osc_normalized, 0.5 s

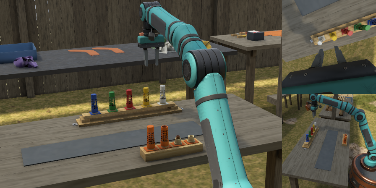R 899 40 237, 0 0 -100, 0 100 0, 36. Camera -786 497 634, 93 -22 -30, -24 -97 -3

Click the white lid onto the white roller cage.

done
